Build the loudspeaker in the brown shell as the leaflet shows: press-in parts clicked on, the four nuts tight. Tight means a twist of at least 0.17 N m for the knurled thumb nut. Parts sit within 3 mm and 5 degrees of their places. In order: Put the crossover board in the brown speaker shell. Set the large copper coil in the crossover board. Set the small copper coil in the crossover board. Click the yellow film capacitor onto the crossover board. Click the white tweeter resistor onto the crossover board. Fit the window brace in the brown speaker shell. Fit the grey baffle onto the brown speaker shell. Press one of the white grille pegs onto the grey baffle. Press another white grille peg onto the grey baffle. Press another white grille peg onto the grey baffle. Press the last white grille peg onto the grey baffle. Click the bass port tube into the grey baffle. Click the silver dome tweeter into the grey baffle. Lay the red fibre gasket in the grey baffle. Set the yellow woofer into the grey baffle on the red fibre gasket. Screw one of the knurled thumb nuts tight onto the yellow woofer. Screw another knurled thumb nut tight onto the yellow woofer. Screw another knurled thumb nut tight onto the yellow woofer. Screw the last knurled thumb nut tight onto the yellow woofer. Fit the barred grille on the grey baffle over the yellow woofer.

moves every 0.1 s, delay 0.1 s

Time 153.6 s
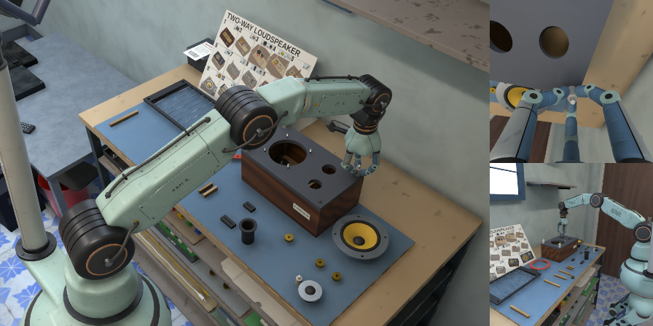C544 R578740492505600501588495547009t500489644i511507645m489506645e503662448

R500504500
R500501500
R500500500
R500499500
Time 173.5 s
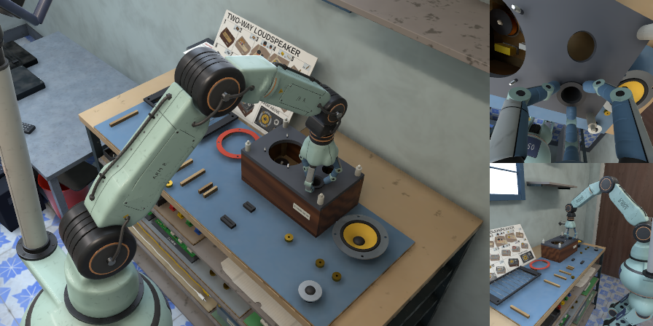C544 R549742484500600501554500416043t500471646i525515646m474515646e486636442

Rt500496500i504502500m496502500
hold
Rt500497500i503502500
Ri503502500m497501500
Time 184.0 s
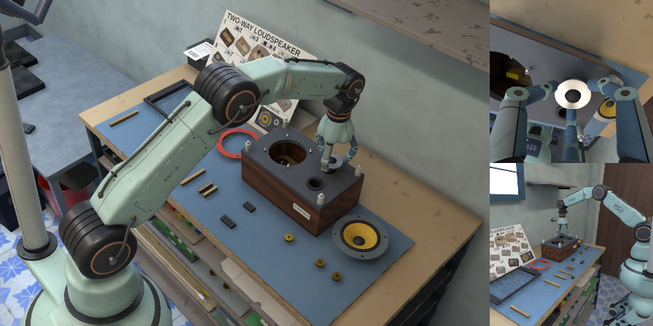C544 R560737498500600499554499416051t500469646i530518646m470517646e493649450

hold
R499501500501500500500
R497503500
R498505500
R499507500t500515495m522489492
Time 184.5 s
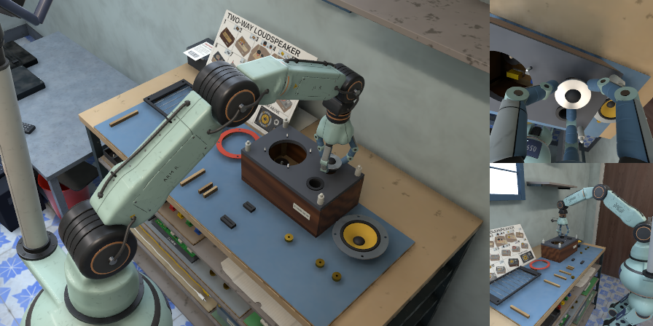C544 R559737498500600500554500416051t500469646i530518646m470517646e493648449

R500509500
R500509500
R500507500
R500505500
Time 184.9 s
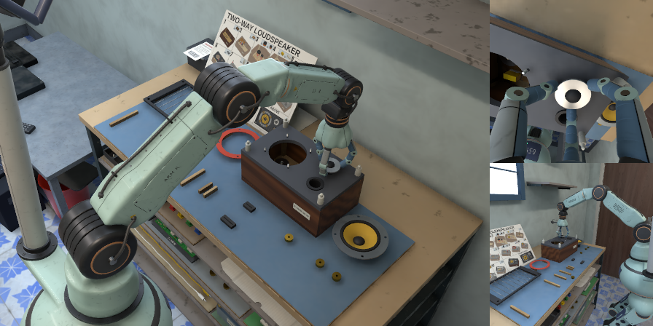C544 R559741498500600500554500416051t500469646i530518646m470517646e493650450

hold
hold
R500502500t500508498i488494497m511494497
Rt500501500i499500500m500500501
Rt500498500i502501500m498501500
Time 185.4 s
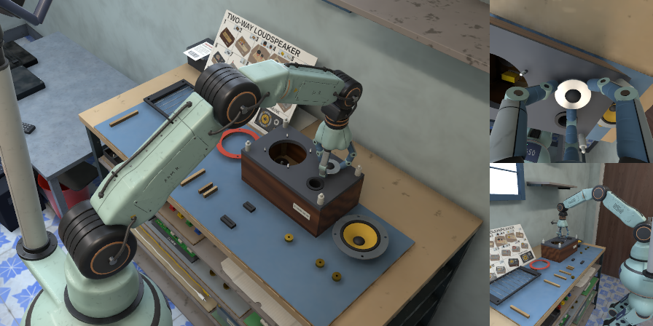C544 R559742498500600500554500416051t500469646i530518646m470517646e494650450

Rt500496500i503502500m496502500
Rt500492500i505503500m494503500
Rt500491499i506504500m493504500
Rt500492499i507504500m493504500
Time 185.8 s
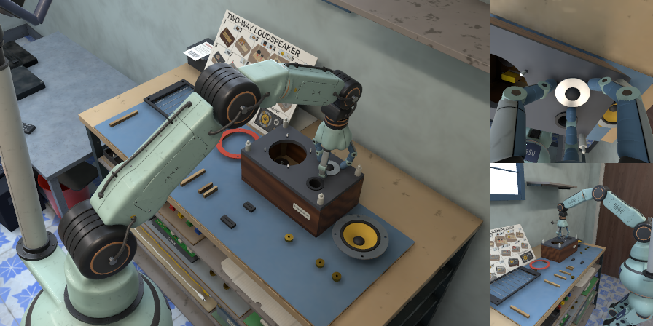C544 R559742498500600500554500416058t500464647i533519646m468519646e494650450

Rt500497500
R500499499t500501501i505502501m495502501
R501495498m496502501
R501494498t500511500i491494501m509495501
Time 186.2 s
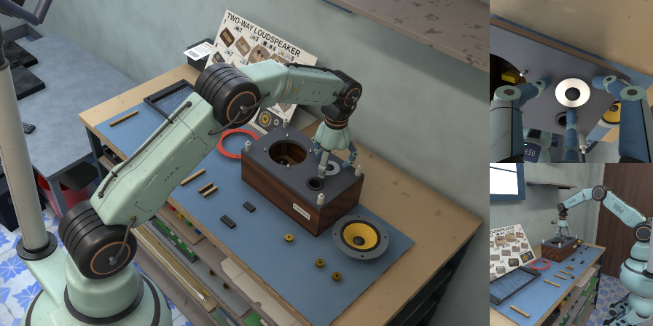C544 R559742498500600500554500416071t500457646i539523646m463521646e493650450

R501496499t500512500i490494500
Rt500513500i489494500m511494500
R500500500i488494500m511494500
Rt500506500i489494500m505497500
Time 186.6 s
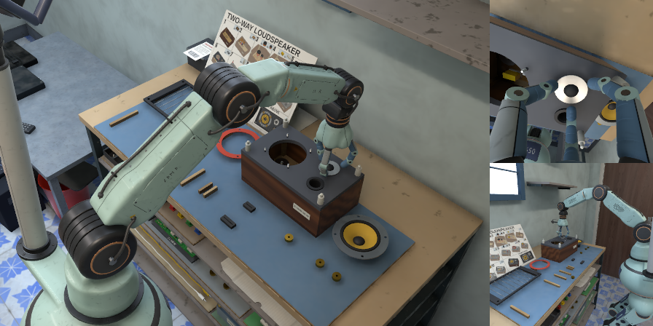C544 R559740497500600500554500416051t500470647i531518647m471517647e493649449

Rt500504500i494497500m505497500
Rt500502500i497498499m503498499
Rt500505498i491495496m509495497
R499502500
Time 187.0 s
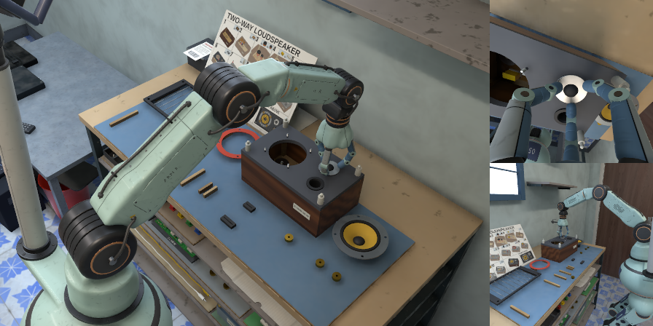C544 R560740497500600500554500416038t500476647i525514648m475514647e493649449

R499506500t500505498i490495496m508495497
R500508500t500497501i501501501m498501501
R501510500t500496502m496502502
R501513500t500495503i504502503m495503503
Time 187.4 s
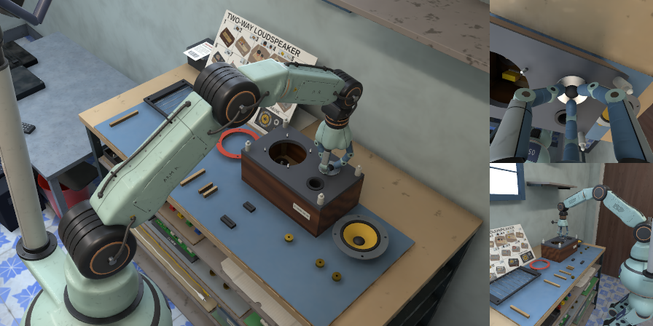C544 R559741497500600501554500416022t500480645i516510644m484509644e493649450

R500516500t500494503i505502503m494504503
R500518500t500493503i506503503m493504504
Ri507503503
Rt500492504i507503504m492505505
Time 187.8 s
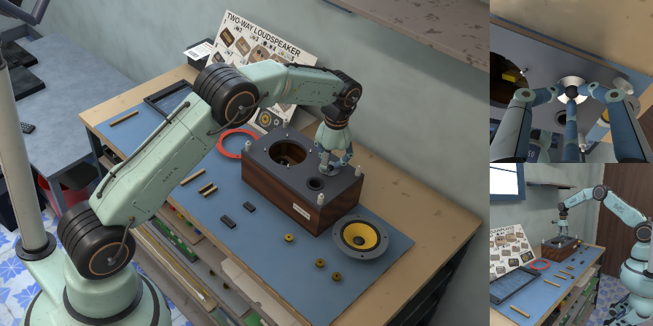C544 R559741497501600501554501416023t500480645i516510645m484510644e494649450

Rt500491504i508504504m491505505
Rt500490504i509504504m490506505
R501516500t500486504i513506504m486508505
R501512500t500485504i514507504m485508505
R501507500t500484505i515508505m484509506
R500502500t500484505i515508505m483510506
R500494500t500487504m485510505
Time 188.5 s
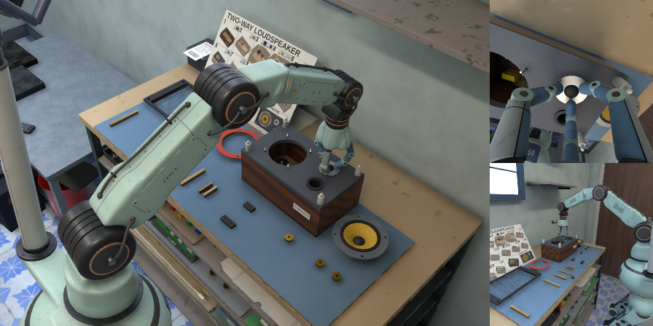C544 R559741497500600501554501416031t500475646i521512646m480510646e493650449

R500481500t500502499m487508503
R493474507t500497497i509505498m489506498
R480478518t500486497i513508497m488507496
R469488528t500473498i520512497m481511497
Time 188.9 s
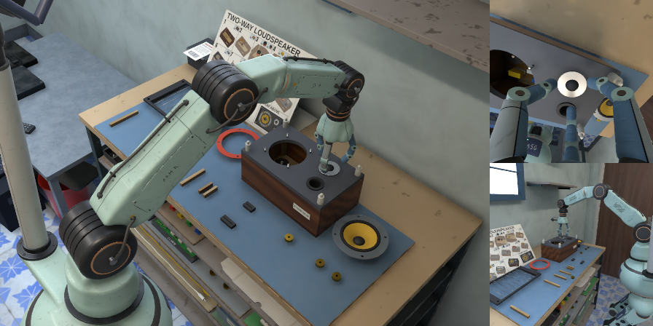C544 R558734498500600501554500416058t500466648i533518649m466520650e492647449

R463495534t500466500i526516499m475515499
R460499536t500467499i528517499m472516499
R459500536t500477499m481511499
R459500537t500489499
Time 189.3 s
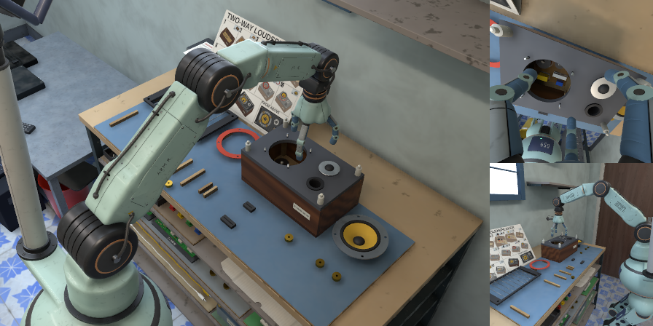C544 R543730512500600500554500416126t500428647i561535648m439536648e484643454

R460500536
R460500537
R460499536t500501500
R460500536
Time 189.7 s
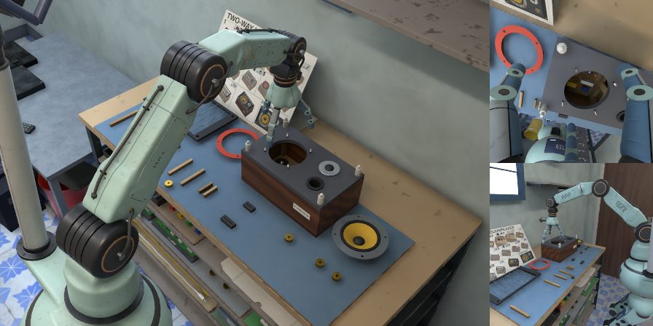C544 R528730526500600500554500416142t500417646i571541646m429541647e476644461

R460500537
R459500537
R460500536
R466507530
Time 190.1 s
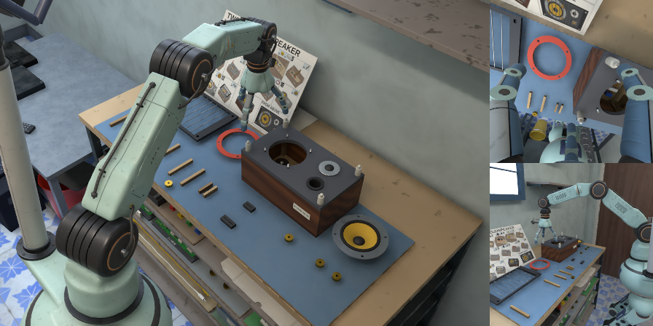C544 R508730544500600500554500416142t500418646i571541646m429541647e469647469

R475519522
R486531513
R495539505
R499543501
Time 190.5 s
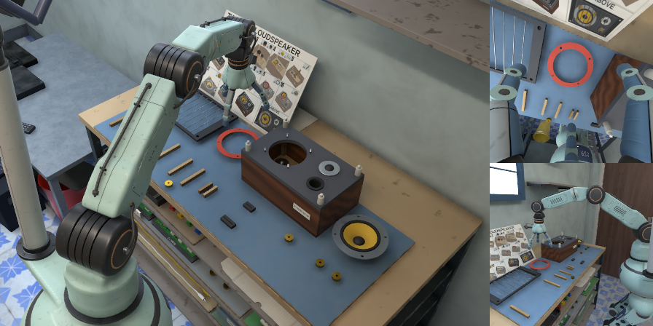C544 R497737554500600500554500416142t500418646i571541646m429541647e465654476

R500543500
R500543499
R500540499
R500531499
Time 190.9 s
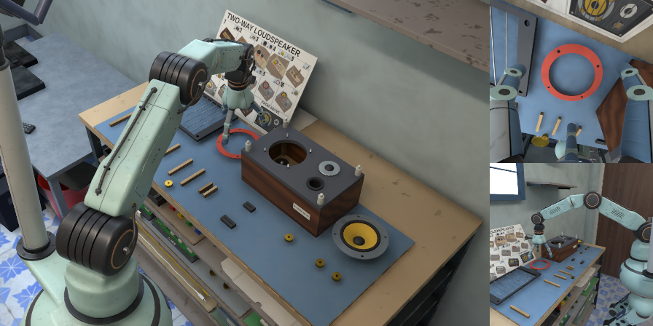C544 R497756554500600500554500416142t500418646i571541646m429541647e466661480

R500517500
R500507500
hold
hold
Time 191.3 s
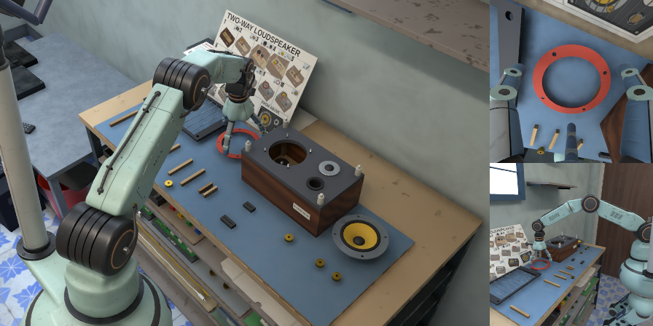C544 R497765554500600500554500416142t500418646i571541646m429541647e467666482

hold
R500506500
R500512500
R500515500499499500500
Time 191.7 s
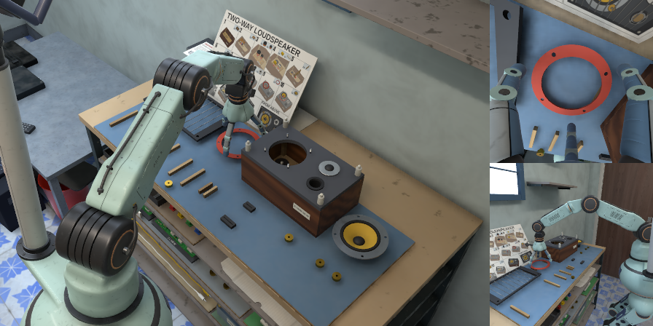C544 R497766554500600500554500416142t500418646i571541646m429541647e467666482

R500514500
R500511500500500500500
R500505500
R500502500
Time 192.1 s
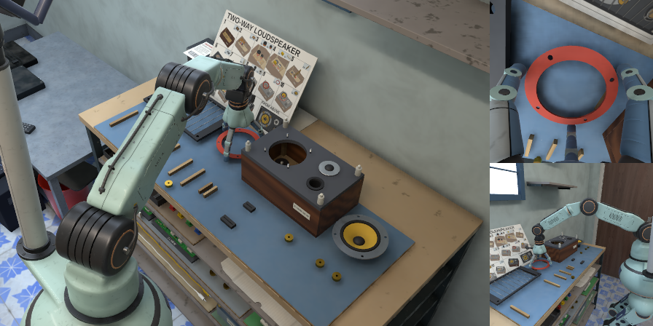C544 R497772554500600500555500416142t500418646i571541646m429541647e468670483

hold
Rt500506500i495497500m504497500
hold
Rt500505500i495497500m504498500
Rt500501501i497498502m503499502
Rt500506503i490494504m510495504
Rt500511504i484491505m516491505
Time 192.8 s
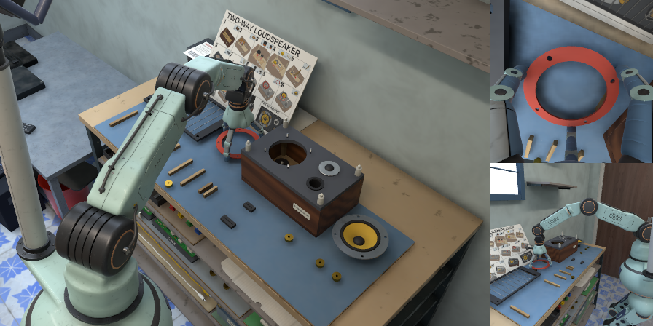C544 R497772554500600500555500416141t500422646i568539646m432539646e468670483

Rt500512503i483491504m517491504
hold
hold
R500486500
R500470500
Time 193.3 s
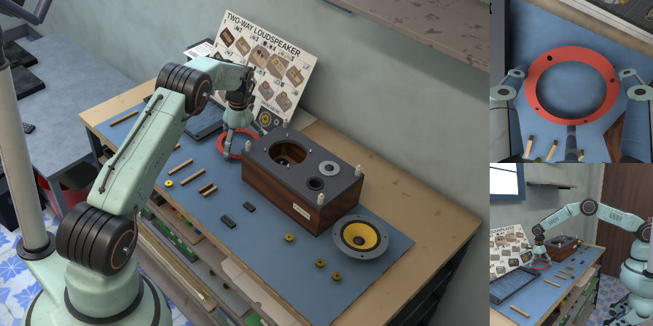C544 R497771554500600500555500416138t500423648i567538647m433538647e468670483

R500457500
R500450500
R501446499
R503448497
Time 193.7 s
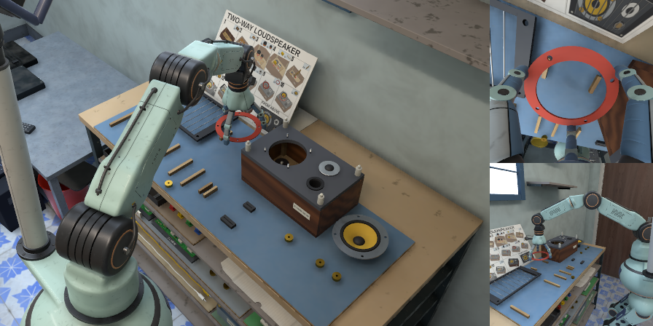C544 R497752554500600500555500416138t500424648i567538647m433538647e466661480

R510453490
R517462482
R525474473
R531484465
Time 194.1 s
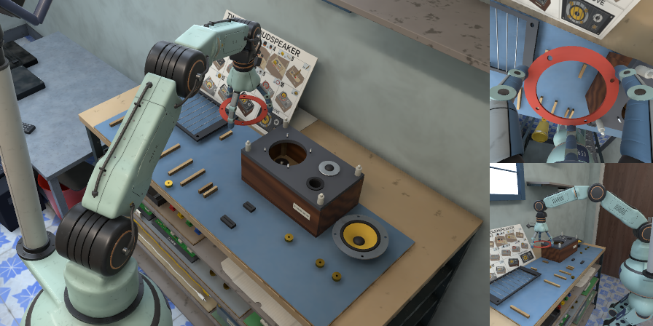C544 R502733548500600500555500416138t500423648i567538647m433538647e466651473

R535491461
R537495459
R537497459
R536496459
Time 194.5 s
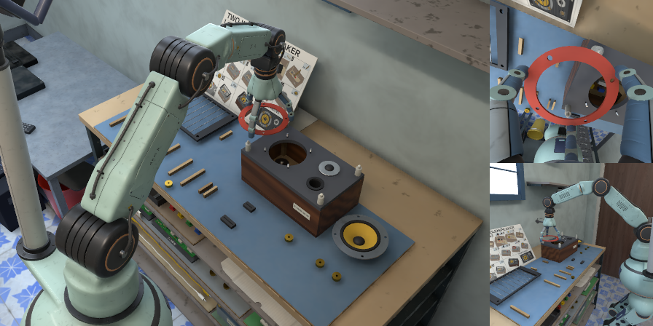C544 R517730531500600500555500416138t500424648i567538647m433538647e471642463

R535497462
R532502465
R520516477
R509527490
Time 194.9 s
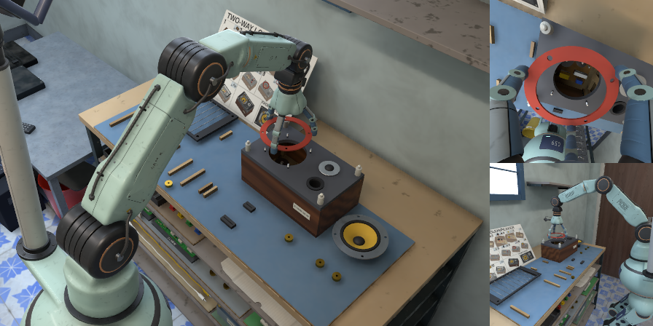C544 R531730516500600500555500416138t500424648i567538647m433538647e477639455

R501522498
R500511500
Rt500510502i482492504
R500501500
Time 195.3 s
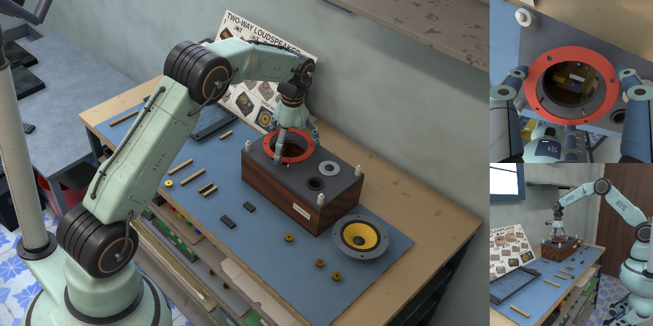C544 R532738514500600500555500416138t500424648i567538647m433538647e479641456

hold
hold
R500502500500501500500
R499504499
R499508499
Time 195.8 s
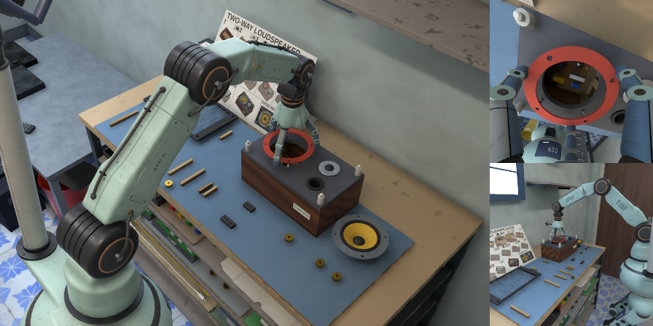C544 R532739514500600500554500416138t500423647i567539647m433538647e480641456

R500512500
R500511500
R500506500
R500503500
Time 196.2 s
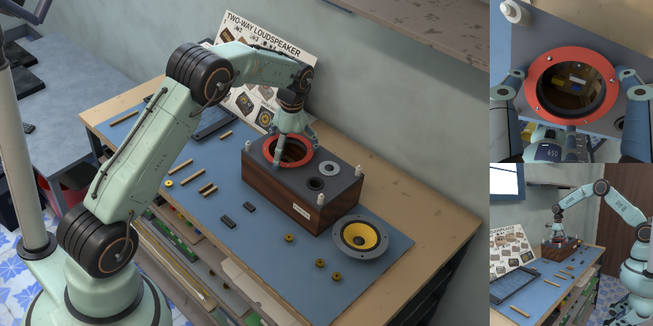C544 R532742514500600500554500416138t500423647i566539647m433538647e480642456

hold
hold
Rt500505502i492496503m508496503
Rt500499500i500499500m501500500
Rt500498500i502501500m498501500
Rt500497500i503502500m498501500
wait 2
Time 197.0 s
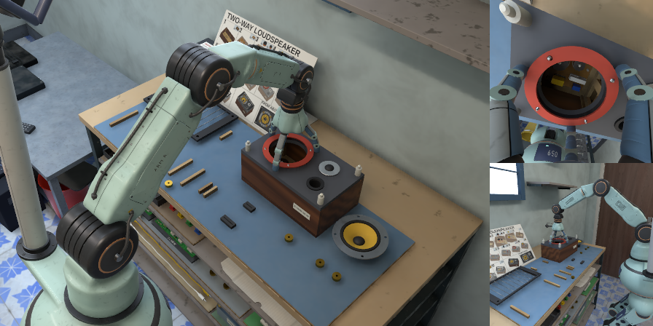C544 R532742514500600500554500416142t500420647i570541647m430540647e480642457

Rt500499500
hold
R500498500
R500489500
R500487500
R500492500t500499500m500501500
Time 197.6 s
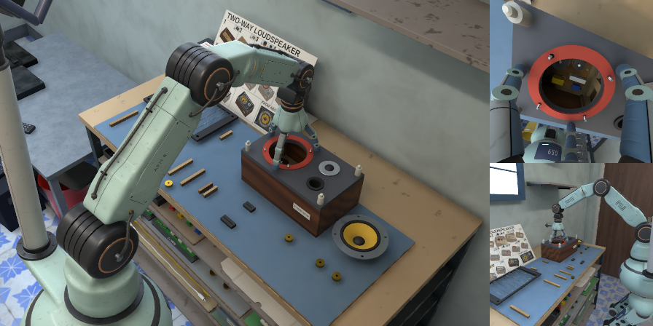C544 R532742514500600500554500416142t500419647i570541647m430540647e480642456

Rm499501500
Ri501500500
hold
R500493500
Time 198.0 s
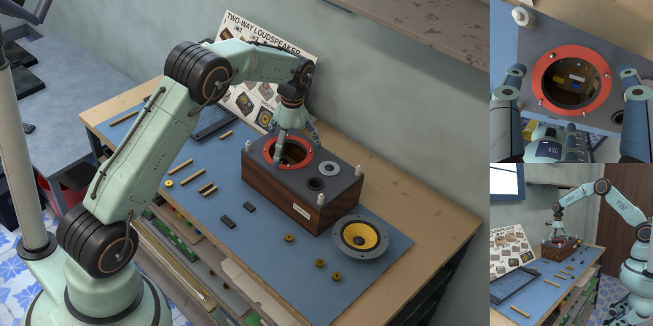C544 R532739514500600500554500416142t500418647i571541647m429541647e480641456

R500480500
R505475493
R514481480500501500500
R523491468
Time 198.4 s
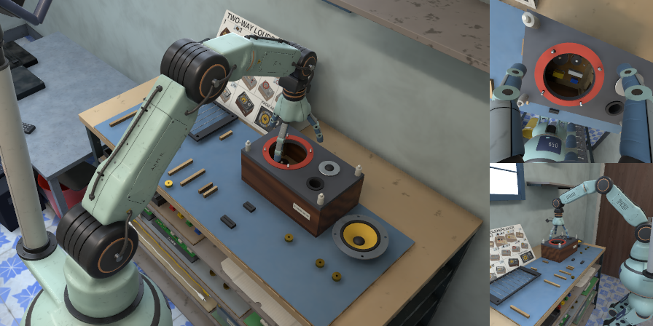C544 R534731512500600500554500416142t500418647i571541647m429541647e479639454

R528500461500501500500
R530504459
R531505458
R531505458500501500500
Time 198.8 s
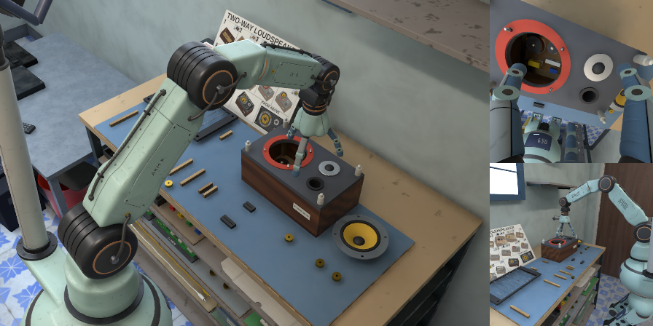C544 R546731495500600500553500415142t500418647i571541647m429541647e482636446

R531505457
R530505458499501499500
R530505458499501499500
R530505458
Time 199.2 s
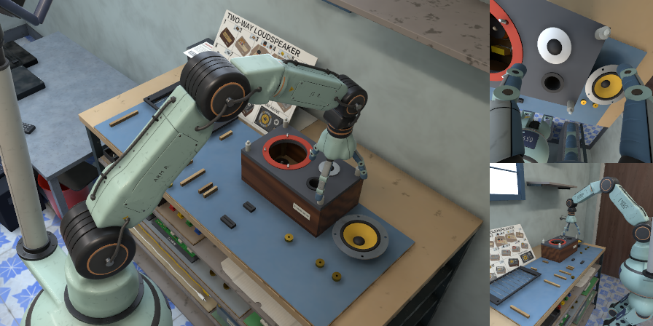C544 R558733479500600500552500414142t500418647i571541647m429541647e489637439

R531505458
R530508459499501500500
R527511463
R520520472
